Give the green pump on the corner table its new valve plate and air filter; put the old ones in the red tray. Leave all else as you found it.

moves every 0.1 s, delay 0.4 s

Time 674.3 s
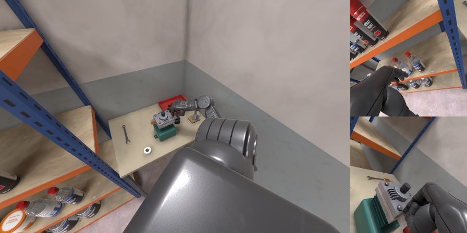C547 R495629373463592513413461531000t521544580i517548624m506544574r490540566l478539560e565618295 L400641231500600500580500441096t515512623i521394624m504394625r487393622l472396602e469630170 E442547

R509499492
R508499484
R500499478i500502501
R489499480i500502501
R481500489
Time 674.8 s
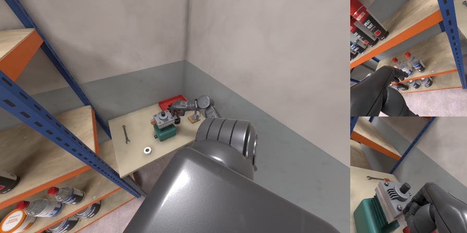C547 R497629372463592513413461531000t521544580i518546624m506544574r490540566l478539560e566618294 L400641230500600500580500441096t515512623i521394624m504394625r487393622l472396602e469630170 E442547

R481500500
R486500508
R493499512
R496499513
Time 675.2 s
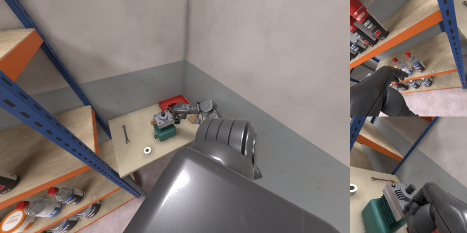C547 R496629365463592514413461531000t521544580i518547624m506544574r490540566l478539560e566619289 L400641231500600500580500441096t515512623i521394624m504394625r487393622l472396602e469630171 E442547

R500499513i499501500
R505500512
R509500508
R512499502i499500500
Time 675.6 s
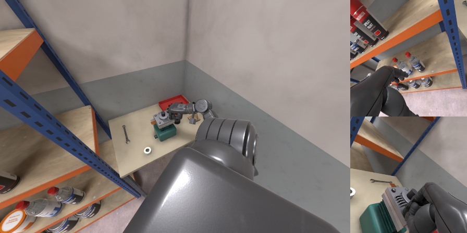C547 R491629369463592513413461531000t521544580i518549625m506544574r490540566l478539560e564619293 L400641231500600500580500441096t515512623i521394624m504394625r487393622l472396602e469630170 E442547

R513499497
R514499493i500499500
R508499488i500496499
R499499482i501495498e500503483
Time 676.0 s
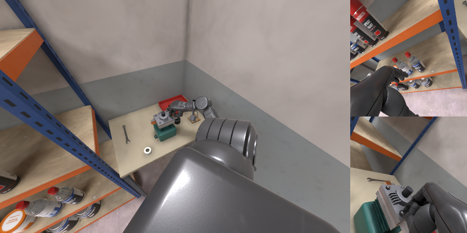C547 R494629372463592513414461531000t521544580i517551625m506544574r490540566l478539560e565618295 L400641230500600500580500441096t515512623i521394624m504394625r487393622l472396602e469630170 E442547

R488499483i500497499
R481500489
R482500499
R487499507
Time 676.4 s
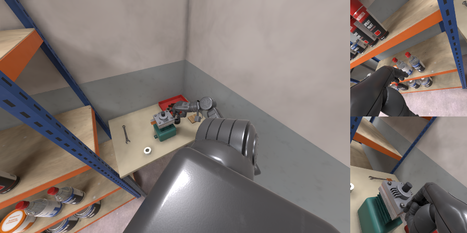C547 R498629369463592513413461531000t521544580i517549625m506544574r490540566l478539560e567618290 L400641230500600500580500441096t515512623i521394624m504394625r487393622l472396602e469630170 E442547

R493499512
R496499513
R499499514i500502501
R505500514
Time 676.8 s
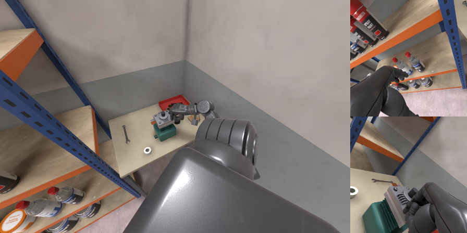C547 R492629366463592513413461531000t521544580i517547624m506544574r490540566l478539560e564619290 L400641231500600500580500441096t515512623i521394624m504394625r487393622l472396602e469630170 E442547

R510502510i500502501
R512501504i500499500
R510500501
R505499502
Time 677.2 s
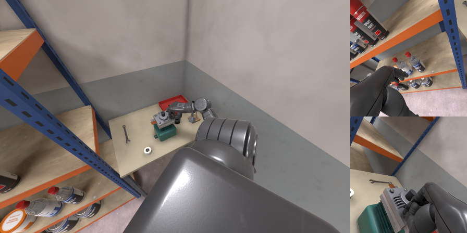C547 R492629371463592513414461531000t521544580i517550625m506544574r490540566l478539560e564619295 L400641231500600500580500441096t515512623i521394624m504394625r487393622l472396602e469630171 E442547

R499499503i500497499
R497499503
hold
Ri500501500
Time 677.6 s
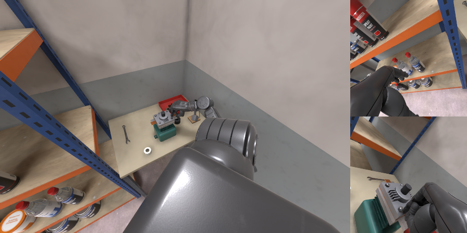C547 R496629372463592513414461532000t521544580i517549625m506544574r490540566l478539560e565618294 L400641230500600500580500441096t515512623i521394624m504394625r487393622l472396602e469630170 E442547

R499499500
R500499499
R505499494
R510499488i500502501
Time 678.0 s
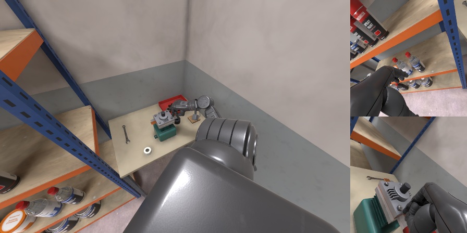C547 R495629373463592513413461531000t521544580i517547624m506544574r490540566l478539560e565618295 L400641230500600500580500441096t515512623i521394624m504394625r487393622l472396602e469630170 E442547

R505499481
R495499478
R484500484
R480499494
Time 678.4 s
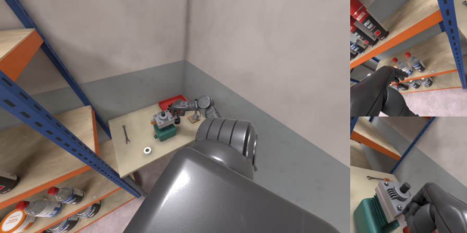C547 R497629372463592513413461531000t521544580i518546624m506544574r490540566l478539560e566618293 L400641230500600500580500441096t515512623i521394624m504394625r487393622l472396602e469630170 E442547

R483499504
R489499510
R495500512
R498499513
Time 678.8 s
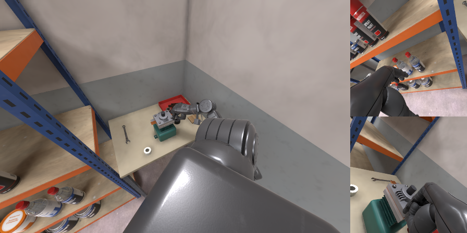C547 R494629365463592513413461531000t521544580i518548624m506544574r490540566l478539560e565619289 L400641231500600500580500441096t515512623i521394624m504394625r487393622l472396602e469630171 E442547

R502499512
R507500512i499500500
R511500506
R513500501i500497499
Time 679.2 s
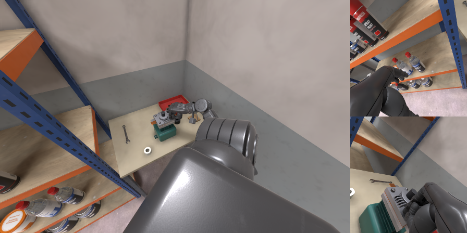C547 R491629368463592513413461531000t521544580i518547624m506544574r490540566l478539560e564619294 L400641231500600500580500441096t515512623i521394624m504394625r487393622l472396602e469630170 E442547

R514500495i500497499
R513500491i500496499e504501488
R504499485
R493499481
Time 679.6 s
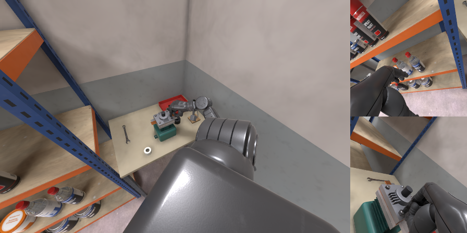C547 R494629372463592513413461531000t521544580i517551625m506544574r490540566l478539560e565618294 L400641230500600500580500441096t515512623i521394624m504394625r487393622l472396602e469630170 E442547

R484499485i500501500
R481499493
R484499504
R489499510
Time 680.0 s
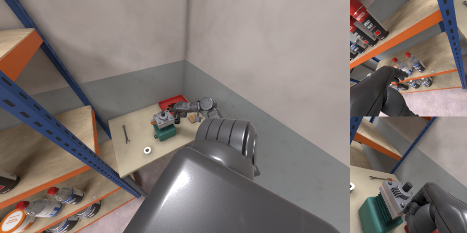C547 R498629368463592513414461531000t521544580i517546624m506544574r490540566l478539560e566618289 L400640230500600500580500441096t515512623i521394624m504394625r487393622l472396602e469630170 E442547

R494499513i500502501
R497499513
R502499513i499502501
R508501512i499502501
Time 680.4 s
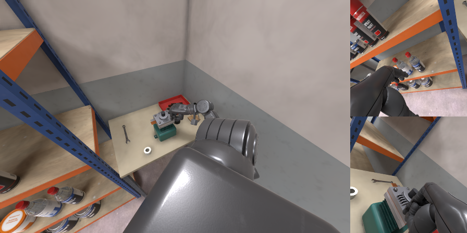C547 R492629367463592513413461531000t521544580i518545624m506544574r490540566l478539560e564619291 L400640231500600500580500441096t515512623i521394624m504394625r487393622l472396602e469630171 E442547

R511500506
R512500502i500498499
R507499501i500497499
R502500503
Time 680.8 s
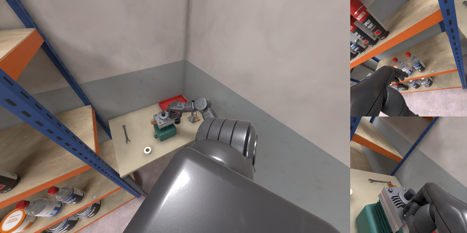C547 R492629371463592513413461531000t521544580i517550625m506544574r490540566l478539560e564619295 L400640231500600500580500441096t515512623i521394624m504394625r487393622l472396602e469630171 E442547

hold
hold
hold
R498499500
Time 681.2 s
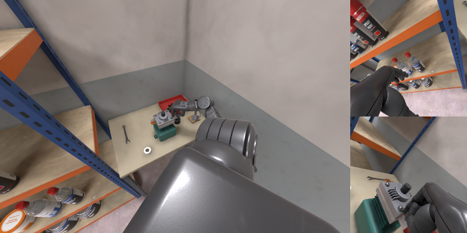C547 R496629372463592513414461532000t521544580i517546624m506544574r490540566l478539560e565618295 L400640230500600500580500441096t515512623i521394624m504394625r487393622l472396602e469630170 E442547

hold
R498496500
R499491500
R499489500
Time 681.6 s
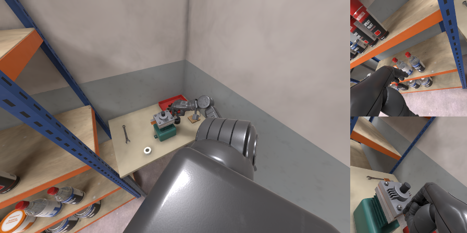C547 R495629373463592513413461531000t521544580i517546624m506544574r490540566l478539560e565618295 L400640230500600500580500441096t515512623i521394624m504394625r487393622l472396602e469630170 E442547

R499492499
hold
hold
hold
Rt500500502i499505501
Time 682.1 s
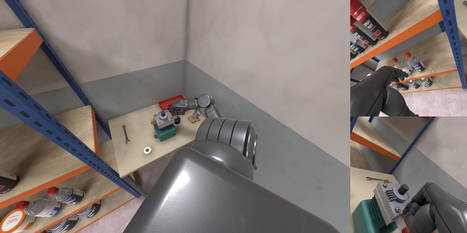C547 R495626373463592513413461531000t521544580i517546624m506544574r490540566l478539560e565617297 L400640230500600500580500441096t515512623i521394624m504394625r487393622l472396602e469630170 E442547

Rt499499516i498519504
Rt497482538i497539504
Rt494454541i496550500l501500500
Rt495449527i499540498
Rt497461507i500528495l501500500
Rt499482498i501513496
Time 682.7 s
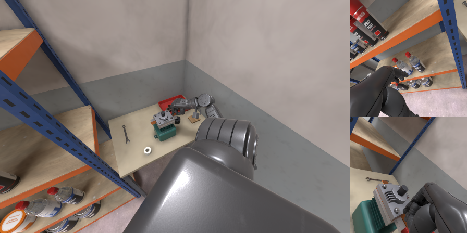C547 R495626373463592513413461531000t521544589i516554626m506544574r490540566l478539560e565617296 L400640230500600500580500441096t515512623i521394624m504394625r487393622l472396602e469630170 E442547

Rt500493498i501506498
hold
hold
Rt500499500
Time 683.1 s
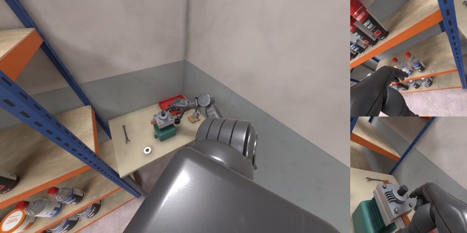C547 R495626373463592513413461531067t515491624i515603625m506544574r490540566l478539560e565617296 L400640230500600500580500441096t515512623i521394624m504394625r487393622l472396602e469630170 E442547

hold
hold
hold
R498487500
R496476497t500503501i500497501
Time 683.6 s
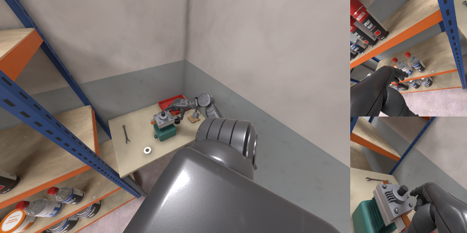C547 R495626373463592513413461531071t515487623i515603625m506544574r490540566l478539560e565617296 L400640230500600500580500441096t515512623i521394624m504394625r487393622l472396602e469630170 E442547

R483478485499501497500t500508502i500491501
R468493470497502494500t500511501i500488500e494503499
R457508460496503491500t500511501i500490500e488509494
R456516459496504490500t500510499i500492499e483511493
R456521459495504490500t500510500
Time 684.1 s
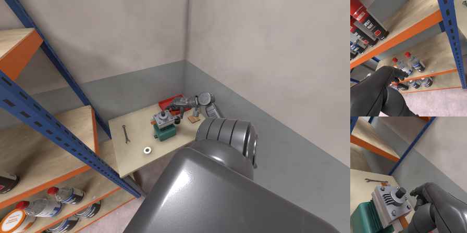C547 R495620372463592513413461532069t515489623i515601625m506544574r490540566l478539560e566616299 L400640230500600500580500441096t515512623i521394624m504394625r487393622l472396602e469630170 E442547

R457523460495504491500t500504500
R456524460496504491500t500502500i500498500
R457525460496503491500t500505500i500494500m500500498r500500498l501500499e465517489
R457525461496503491500t500501500i499500500m501500500r500500499l501500500
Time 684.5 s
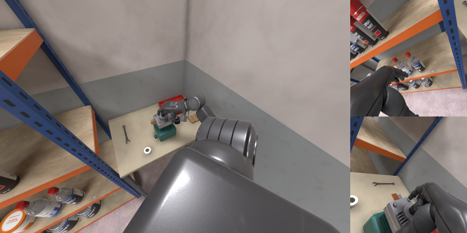C547 R480624358475596510411473537048t515503624i515587625m506544574r490540566l478539560e560620297 L400641231500600500580500441096t515512623i521394624m504394625r487393622l472396602e469630170 E442547

R459528462495504490500t500501500
R461535466496504490500i500503500m500500501r500500501l500500501e470510491
R469542474497503492500e483505496
R485548492e501500497
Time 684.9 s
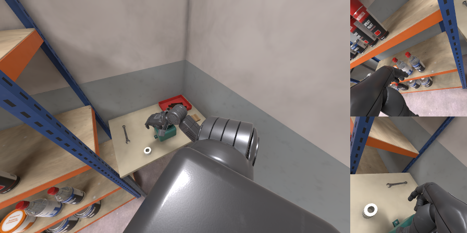C547 R464634342487599505411487543040t515508625i515582625m506544573r490540566l479539559e548626293 L400641231500600500580500441096t515512623i521394624m504394625r487393622l472396602e469630170 E442547

R500549507499500498500
R508541513
R507529511
R504515506
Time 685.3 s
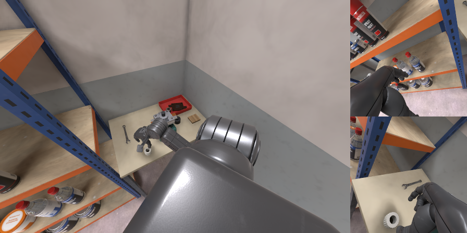C547 R452648330499600500412499547041t515508625i515585625m506544574r490540566l479539560e540629291 L400641231500600500580500441096t515512623i521394624m504394625r487393622l472396602e470630171 E442547

hold
hold
hold
hold
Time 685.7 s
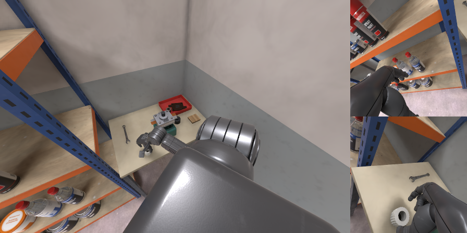C547 R454663333500600500412500547041t515508625i515585625m506544574r490540566l479539560e544628290 L400640230500600500580500441096t515512623i521394624m504394625r487393622l472396602e469630170 E442547

hold
hold
hold
R500500501
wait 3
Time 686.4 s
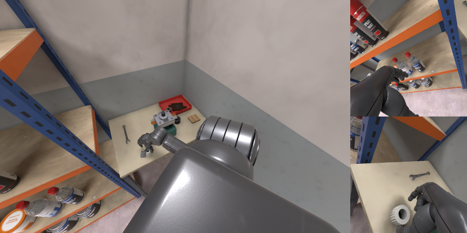C547 R454663334500600500412500547041t515508625i515585625m506544574r490540566l479539560e544628290 L400641231500600500580500441096t515512623i521394624m504394625r487393622l472396602e469630170 E442547

R499507501
R498514501
R498517501
R499515500
R500509500
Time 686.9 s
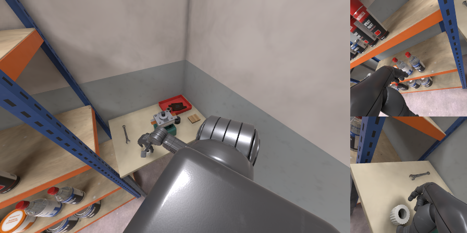C547 R454664334500600500412500547041t515508625i515585625m506544574r490540566l479539560e544628290 L400641231500600500580500441096t515512623i521394624m504394625r487393622l472396602e469630170 E442547

hold
R499500500
Rt500502500i500497500
Rt500505500i500494500
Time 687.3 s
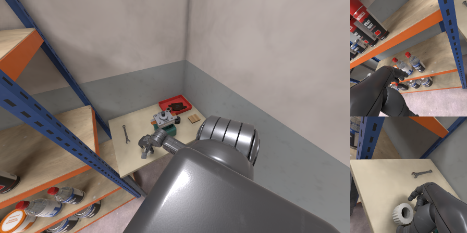C547 R454670334500600500412500547041t515508625i515585625m506544574r490540566l479539560e545628289 L400641231500600500580500441096t515512623i521394624m504394625r487393622l472396602e469630170 E442547

hold
Rt500504500i500495500
Rt500503500i500495500
Rt500503500i500495500
Rt500504500i500495500
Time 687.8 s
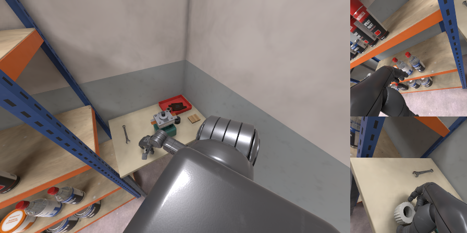C547 R454670334500600500412500547035t515512625i515580625m506544574r490540566l479539560e545628289 L400641231500600500580500441096t515512623i521394624m504394625r487393622l472396602e469630170 E442547

Rt500504500i500496500
Rt500500499i499500500
Rt500504499i500496499m500500499r500500499l500500499
Rt501508499i501491499m500500497r500500497l501500497
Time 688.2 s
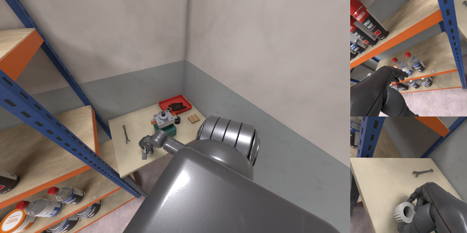C547 R454670334500600500412500547029t515515625i515575625m506544574r490540566l479539560e545628289 L400641231500600500580500441096t515512623i521394624m504394625r487393622l472396602e469630170 E442547

hold
Rt500509499m500500497r500500497
Rt500509499i501491498m500500497r500500497l501500497
R499499500m500500497
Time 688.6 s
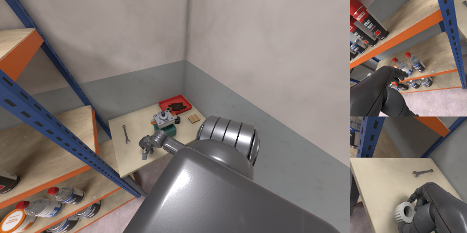C547 R454670334500600500412500547027t515516624i515573625m506544572r490540565l479539558e545628289 L400641231500600500580500441096t515512623i521394624m504394625r487393622l472396602e469630170 E442547

R499498500m500500497r500500497
R499496500m500500497r500500497l500500498
R499493501
R499491501m500500497r500501497l500501498
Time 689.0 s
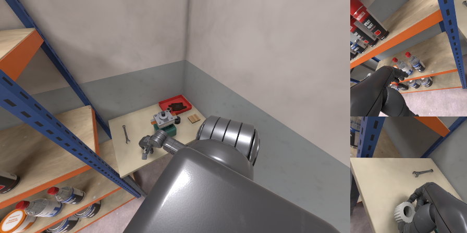C547 R454670334500600500412500547027t515516624i515573625m506544569r490540562l479539555e545628289 L400641231500600500580500441096t515512623i521394624m504394625r487393622l472396602e469630170 E442547

R499488500
R499488500
R499491500t501510499m500501498r499501499l500501499
hold
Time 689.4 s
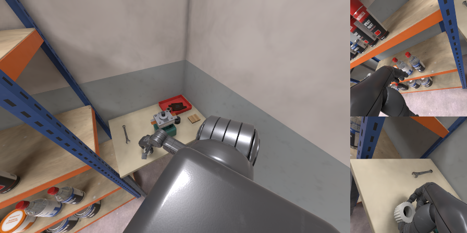C547 R454668334500600500412500547027t515516624i515573625m506544566r490540559l479539553e544628289 L400641231500600500580500441096t515512623i521394624m504394625r487393622l472396602e469630170 E442547

hold
Rr500501499l500501499
hold
R498494498
